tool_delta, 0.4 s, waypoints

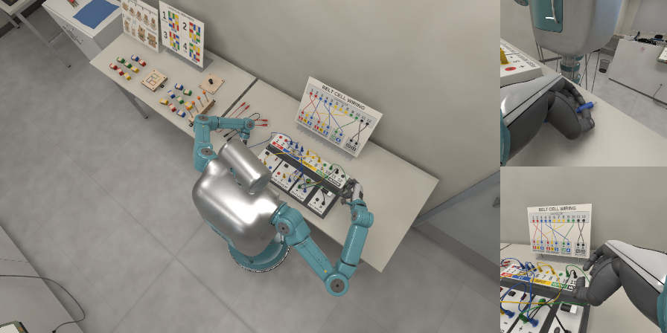R 264 1326 445, -51 70 50, 70 0 72, 9, tips 17 30 106, 18 64 108, 7 44 75. L -312 1570 751, -69 67 -26, -34 1 94, 3, tips 18 -34 106, 19 -58 107, 6 -45 69. Base. Camera 2387, -12 91 39, 99 13 0

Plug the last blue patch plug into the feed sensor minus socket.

R500500500500500500499t500500500m500500500 L525495469500495504497t500493498i501508497m500500495
